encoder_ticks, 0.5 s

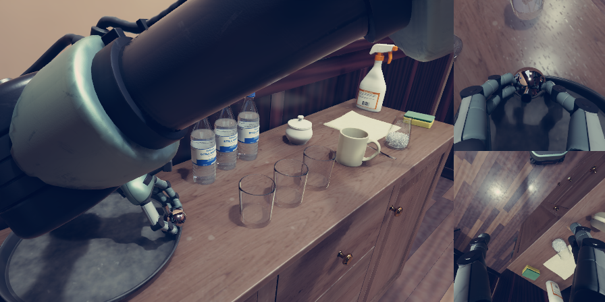R joints 57 0 58 0 -116 -90, 656 -236 245, 0 0 -100, 0 100 0, 126, tips 0 -75 146, 12 74 147, -12 74 147. L joints -10 60 67 97 -73 -20, 378 540 32, 17 -47 -87, -97 -22 -7, 50, tips 0 33 145, 12 -34 146, -12 -33 146. Torso joints 850. Camera -102 368 461, 87 10 -48, 11 -99 0
2700,2048,2712,2048,732,1024,126,0,-75,146,12,74,147,-12,74,147,1938,2735,2809,3156,1218,1822,50,0,33,145,12,-34,146,-12,-33,146,850

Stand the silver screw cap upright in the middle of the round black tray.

2700,2048,2713,2048,731,1024,126,0,-75,146,12,74,147,-12,74,147,1910,2772,2835,3196,1229,1833,35,0,17,141,12,-20,144,-12,-20,144,850
